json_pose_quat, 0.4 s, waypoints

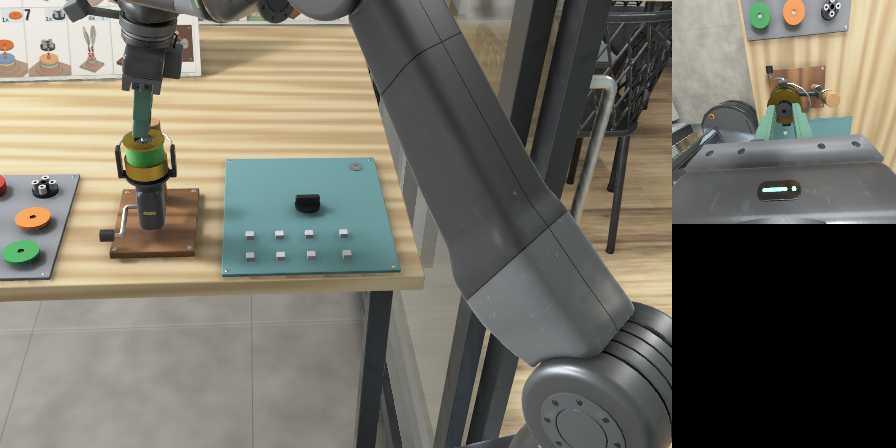R 661 337 192, 3 15 -99, 98 -19 0, 23. Base. Camera -300 379 734, 76 -25 -60, -29 -96 4
{"arm": {"position": [0.661, 0.337, 0.192], "rotation": [0.050, -0.771, -0.633, -0.059], "gripper": 0.023}, "base": [0.000, 0.000, 0.000]}

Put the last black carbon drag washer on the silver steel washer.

{"arm": {"position": [0.661, 0.336, 0.188], "gripper": 0.018}}
